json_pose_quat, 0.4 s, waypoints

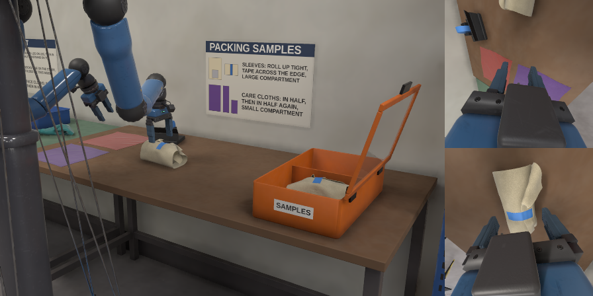R 538 6 112, 7 -1 -100, 100 -4 7, 94. L 419 193 204, 50 -1 -86, -86 0 -50, 45. Base. Camera -814 -1193 560, 80 53 -27, 55 -83 0
{"right": {"position": [0.538, 0.006, 0.112], "rotation": [0.027, 0.722, 0.691, 0.022], "gripper": 0.094}, "left": {"position": [0.419, 0.193, 0.204], "rotation": [0.182, -0.682, 0.683, -0.187], "gripper": 0.045}, "base": [0.000, 0.000, 0.000]}

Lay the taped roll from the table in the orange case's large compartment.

{"right": {"position": [0.539, 0.004, 0.093], "rotation": [0.023, 0.725, 0.688, 0.018]}, "left": {"position": [0.419, 0.194, 0.204], "rotation": [0.186, -0.684, 0.681, -0.184]}}
